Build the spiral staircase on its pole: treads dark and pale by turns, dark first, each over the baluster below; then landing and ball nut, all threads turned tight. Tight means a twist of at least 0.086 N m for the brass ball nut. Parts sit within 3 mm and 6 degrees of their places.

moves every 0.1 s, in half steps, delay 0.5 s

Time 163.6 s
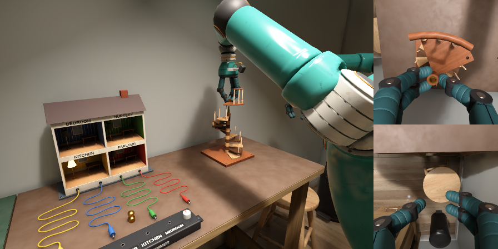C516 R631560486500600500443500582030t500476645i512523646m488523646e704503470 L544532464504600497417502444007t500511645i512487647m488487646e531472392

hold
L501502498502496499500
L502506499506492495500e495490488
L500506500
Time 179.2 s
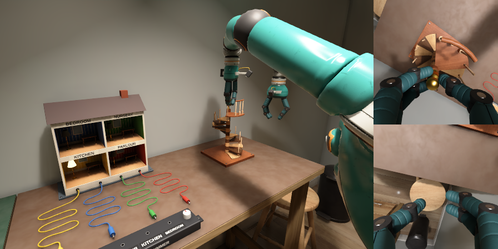C516 R604560486500600500424500565030t500476645i512523646m488523646e679503489 L546536464499600502456501410007t500512645i512488647m488487646e542480388

L498502499501500498500
L498506499
L500508500
L500508500
L500508500
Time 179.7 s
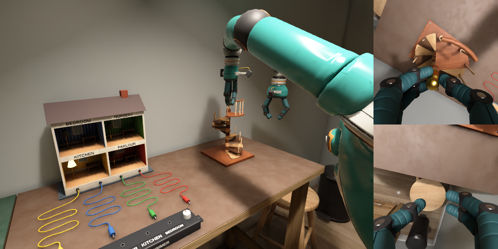C516 R604560486500600500424500565030t500476645i512523646m488523646e679503489 L545536464499600503456502410007t500512645i512488647m488487646e542480388

hold
L500502500
hold
hold
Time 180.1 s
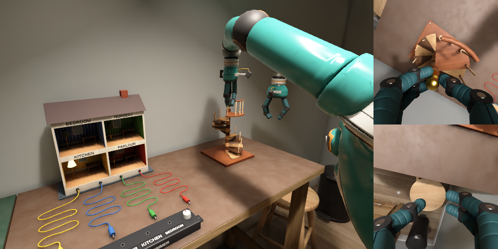C516 R604560486500600500424500565030t500476645i512523646m488523646e679503489 L545537464499600503456502410007t500512645i512488647m488487646e542480388

L499504502498500499500t500490496i500510496m500509497
L501506502496500499500t500489495i500511495m500509496
L501506502496502499500
L499502502498506499500t500488495i500510496m500507497
L499502502500520500500
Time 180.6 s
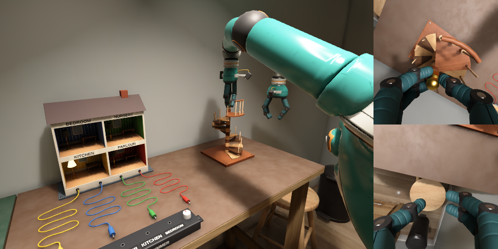C516 R604560486500600500424500565030t500476645i512523646m488523646e679503489 L545538464499600503456502410007t500512645i512488647m488487646e541481388

L499502502500538500500
L499502502500570500500
L499502504500598500500
L499502504500610500500
